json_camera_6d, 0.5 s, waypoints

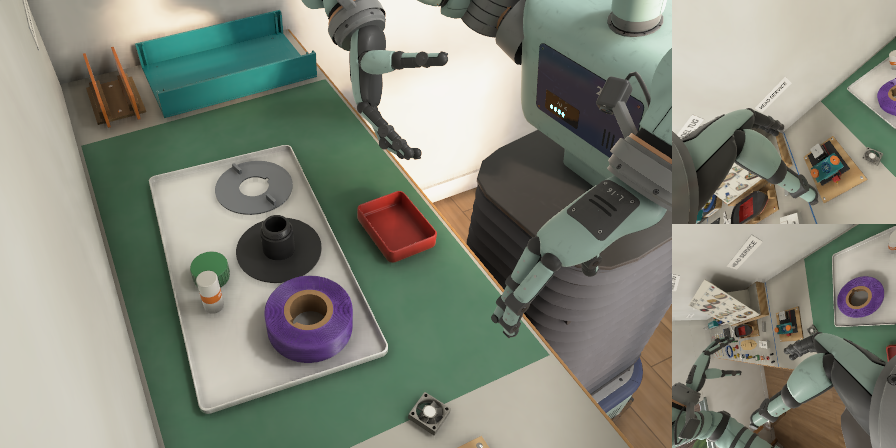R 89 -120 630, 74 44 -51, -26 89 38, 81, tips 13 -10 103, 18 89 104, 3 90 105. L 180 57 518, 2 69 73, 85 -39 35, 81, tips 13 10 103, 18 -89 104, 3 -90 105. Base. Camera 761, -2 -69 -72
{"right": {"position": [0.089, -0.120, 0.630], "rotation": [-0.620, 0.144, -0.772, -0.265, 0.887, 0.378], "gripper": 0.081, "thumb": [0.013, -0.010, 0.103], "index": [0.018, 0.089, 0.104], "middle": [0.003, 0.090, 0.105]}, "left": {"position": [0.180, 0.057, 0.518], "rotation": [-0.527, -0.610, 0.592, 0.849, -0.393, 0.352], "gripper": 0.081, "thumb": [0.013, 0.010, 0.103], "index": [0.018, -0.089, 0.104], "middle": [0.003, -0.090, 0.105]}, "base": [0.000, 0.000, 0.000]}

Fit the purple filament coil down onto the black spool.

{"right": {"position": [-0.078, -0.110, 0.577], "rotation": [-0.360, 0.810, 0.463, 0.813, 0.516, -0.270], "gripper": 0.081, "thumb": [0.013, -0.010, 0.103], "index": [0.018, 0.089, 0.104], "middle": [0.003, 0.090, 0.105]}, "left": {"position": [0.179, 0.057, 0.518], "rotation": [-0.527, -0.609, 0.592, 0.850, -0.393, 0.352], "gripper": 0.081, "thumb": [0.013, 0.010, 0.103], "index": [0.018, -0.089, 0.104], "middle": [0.003, -0.090, 0.105]}, "base": [0.000, 0.000, 0.000]}
